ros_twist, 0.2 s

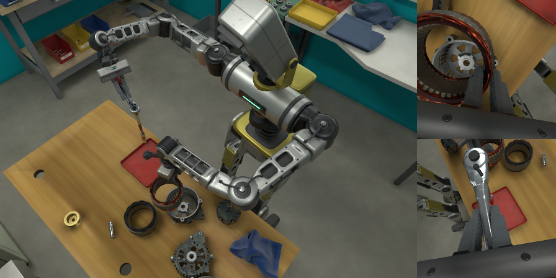R 368 -387 378, 11 64 -76, 98 -18 -1, 13. L 396 -100 172, 0 -1 -100, -93 -37 1, 11. Base. Camera 655 383 1176, -39 -43 -82, -74 68 0

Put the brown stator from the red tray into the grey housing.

right_twist: {linear: {x: 0.000, y: 0.000, z: 0.000}, angular: {x: 0.00, y: 0.00, z: 0.00}}
right_gripper: {position: 0.000}
left_twist: {linear: {x: -0.052, y: 0.059, z: -0.001}, angular: {x: -0.01, y: 0.01, z: 0.67}}
left_gripper: {position: 0.000}
cmd_vel: {linear: {x: 0.000, y: 0.000}, angular: {z: 0.00}}
